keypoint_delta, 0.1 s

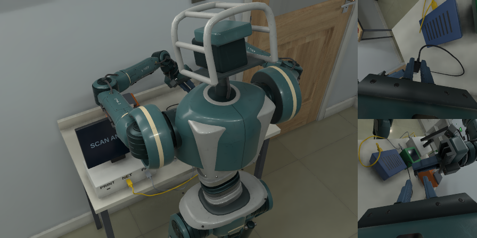R 78 960 1288, -67 49 -56, -60 -80 1, 30. L 39 985 1236, 60 80 5, -79 58 17, 17. Base. Camera 1182, -1 68 73, 100 2 0

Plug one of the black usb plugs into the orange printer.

R485493505493495500491497511 L486501488499497504474518513 B500500500
